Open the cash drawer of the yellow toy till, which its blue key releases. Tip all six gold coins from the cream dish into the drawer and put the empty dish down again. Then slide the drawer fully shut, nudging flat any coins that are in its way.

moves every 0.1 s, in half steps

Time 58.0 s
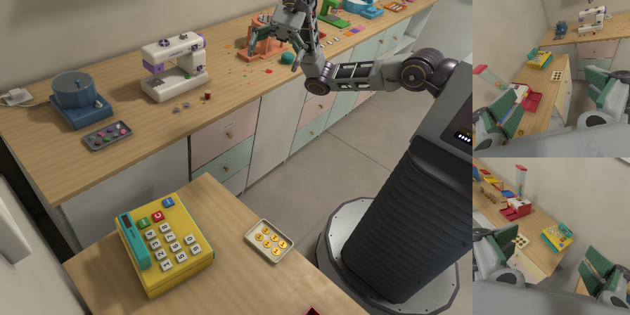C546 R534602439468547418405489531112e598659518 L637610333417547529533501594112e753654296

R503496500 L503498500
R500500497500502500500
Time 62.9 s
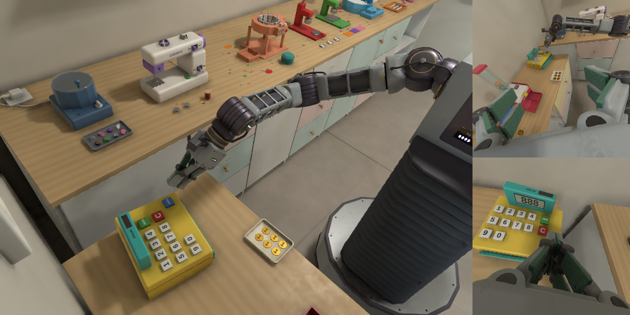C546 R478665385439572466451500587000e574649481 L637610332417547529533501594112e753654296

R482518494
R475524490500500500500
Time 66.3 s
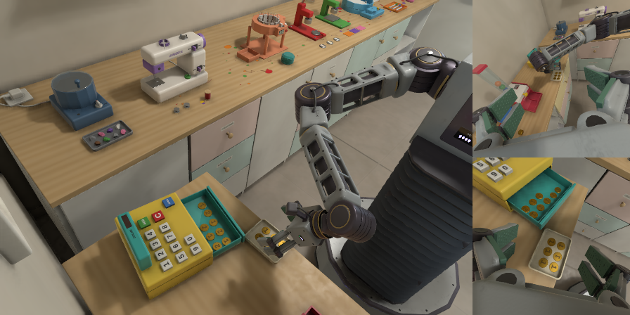C546 R544681362449577538560500580112e571634441 L638610332417547529533501594112e753654296

R551514487500522497500e506466460
R530508492500514497500e506480475
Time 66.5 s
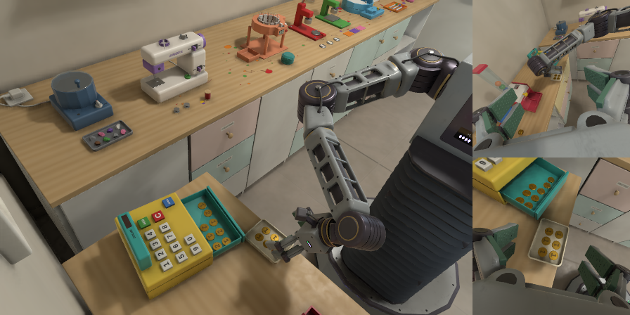C546 R549682360452578541565501576112e572630436 L638610332417547529533501594112e753654296

R514504498
hold
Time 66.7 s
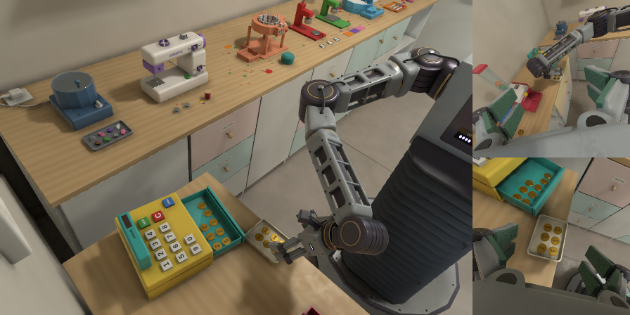C546 R552683360454578543568500573112e572629435 L638610332417547529533501594112e753654296

hold
hold
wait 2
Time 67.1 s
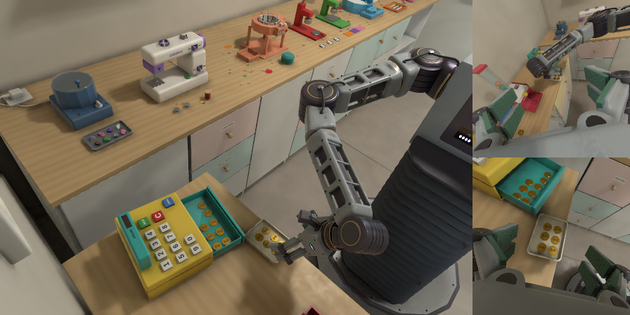C546 R552684360454578543568500573112e572629435 L638610332417547529533501594112e753654296

R500498503
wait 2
R499500502
R497506505
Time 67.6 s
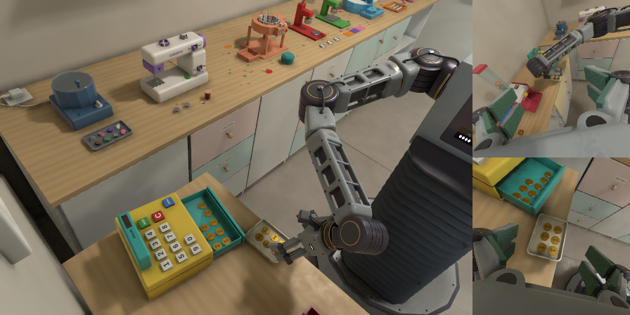C546 R552684360454578543568500573112e572629435 L638610332417547529533501594112e753654296

R493514510e498494499
R487524515500502500500e497486505
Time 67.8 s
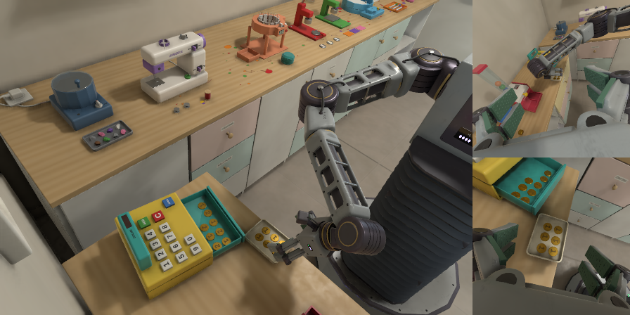C546 R551685360454578543568500573112e572629436 L638610332417547529533501594112e753654296

R480532518e497486505
R478540521500502500500e498494503
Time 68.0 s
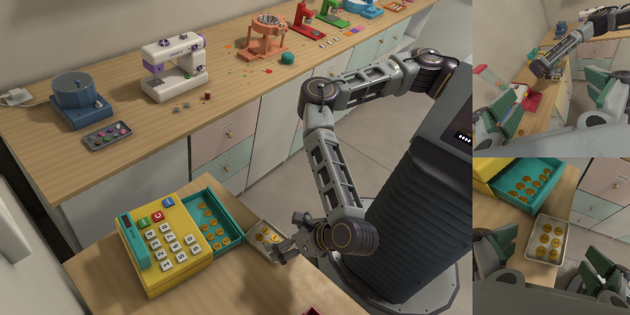C546 R549688362455578543569500573112e571627437 L638610332417547529533501594112e753654296

R479542522e498502506
R484536518
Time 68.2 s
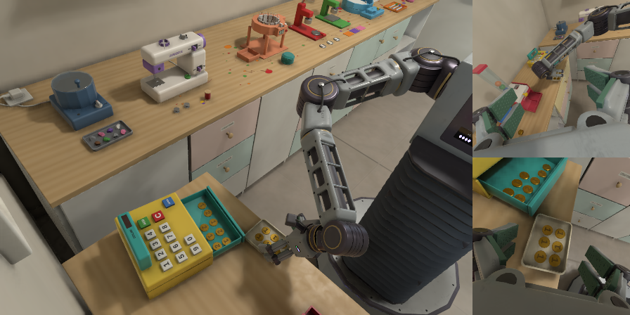C546 R546694364455578544569500572112e571627438 L638610332417547529533501594112e753654296

R489526512
R494516508
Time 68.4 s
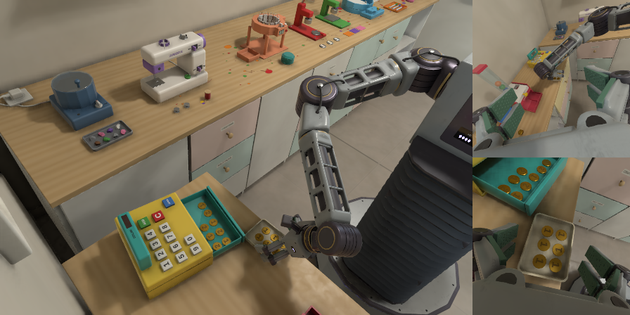C546 R545698366455578544569499572112e571628438 L638610332417547529533501594112e753654296

R497508505
hold
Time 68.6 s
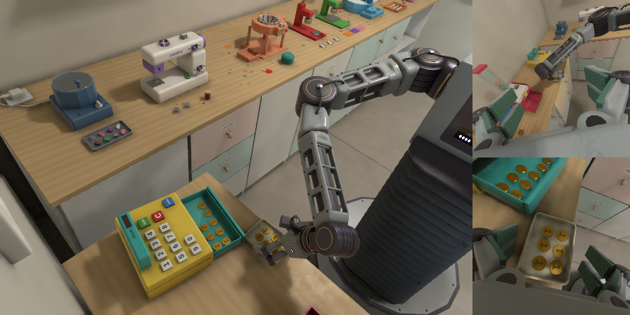C546 R544699366455578544569500572112e571629439 L638610332417547529533501594112e753654296

R500498503500502500500
R500496503500502500460
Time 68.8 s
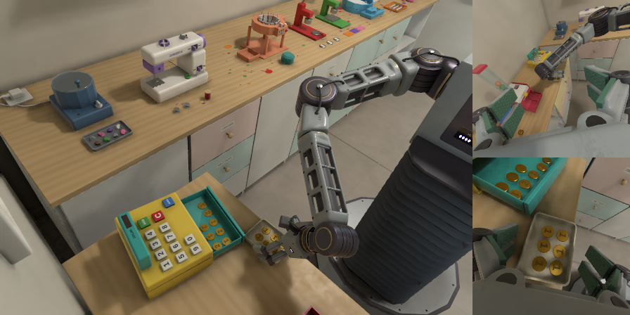C546 R544699366455578544570500572112e571629439 L638610332417547529533501594112e753654296

R502498501500500500460
R502498501500500500460
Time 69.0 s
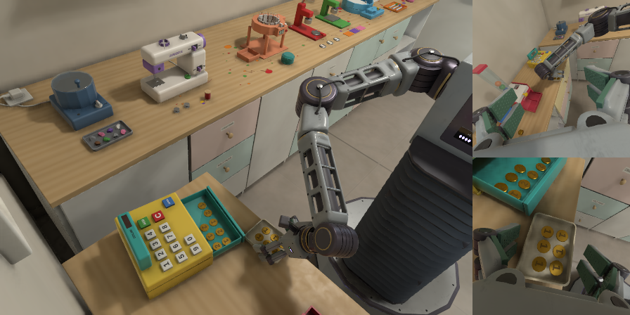C546 R544699366455578544570500572101e571629439 L638610332417547529533501594112e753654296

R502498501500500500460
R500496503499500502490
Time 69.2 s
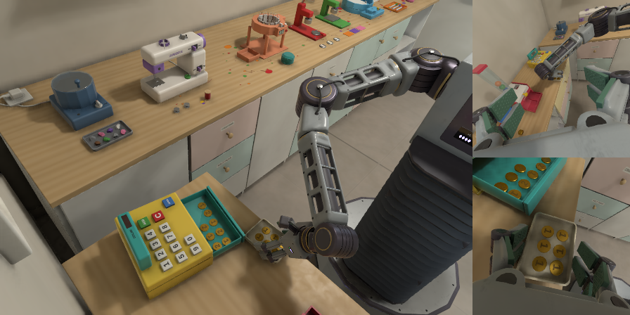C546 R544699366456578544570499572089e571629439 L638610332417547529533501594112e753654296

R500496503499500502490
R500498503500500500490
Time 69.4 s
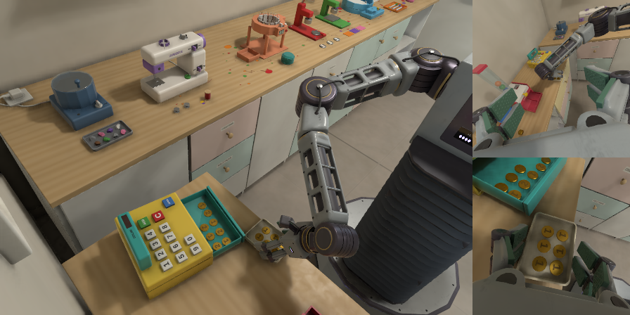C546 R544699366455578544570500572089e571629439 L638610332417547529533501594112e753654296

hold
R502498501
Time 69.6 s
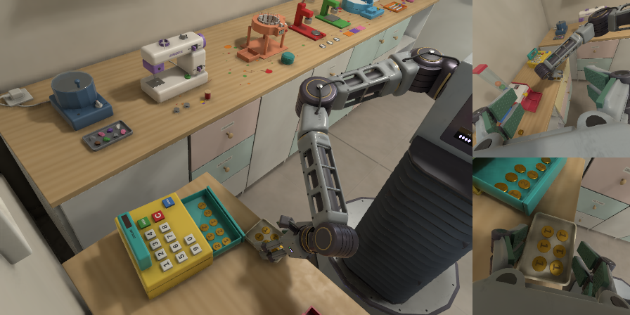C546 R544699366455578544570500572089e571629439 L638610332417547529533501594112e753654296

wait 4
R502492501
R503484502
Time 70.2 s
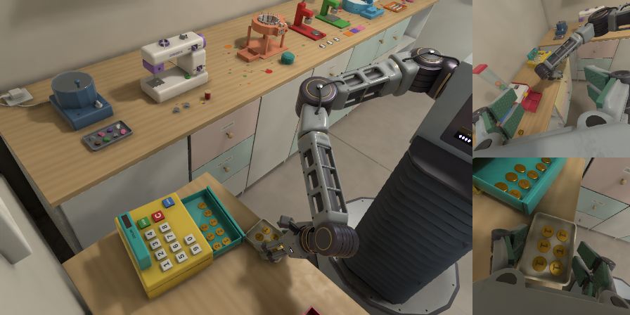C546 R545699366455578544570500572089e571629439 L638610332417547529533501594112e753654296

R506470502
R510456503
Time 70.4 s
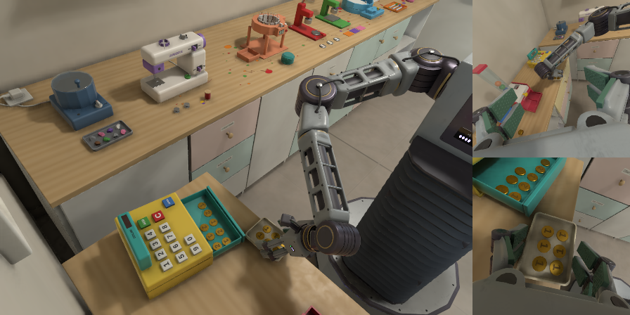C546 R545697366455578544570500572089e570628439 L638610332417547529533501594112e753654296

R512442504497502500500e494466505
R511438505493504503500
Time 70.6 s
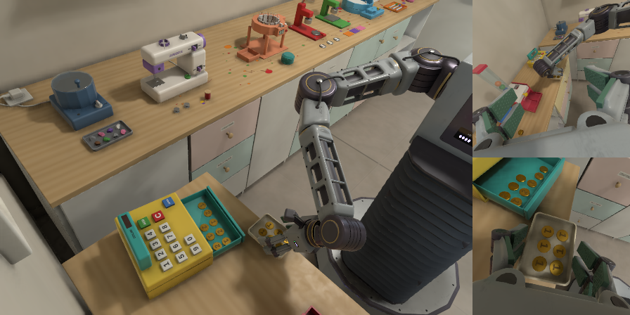C546 R546692366455578543570500572089e569624440 L638610332417547529533501594112e753654296

R504442505488506506500
R495452507481510509500
